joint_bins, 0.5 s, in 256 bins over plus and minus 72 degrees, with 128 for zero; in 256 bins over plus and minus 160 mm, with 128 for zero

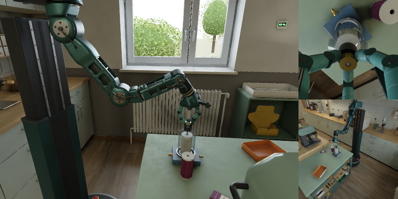R joints -21 30 85 12 -77 163, 556 211 217, 0 0 -100, -77 -64 0, 26, tips 0 -21 152, 19 11 152, -18 10 152. Torso joints 812. Base. Camera 680 -601 640, -35 87 -35, 93 38 0

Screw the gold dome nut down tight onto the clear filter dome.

137 146 93 176 90 28 55 128 126 128 129 128 128 127 129 128 128 128 128 128
